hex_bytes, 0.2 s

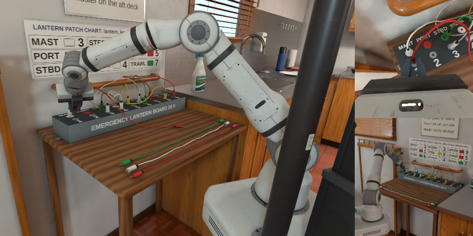R -361 276 827, -31 77 56, 87 -1 49, 13. Base. Camera 392, 2 33 94, 100 -6 0

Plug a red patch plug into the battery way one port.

7D47FC831800800800F0E800800800
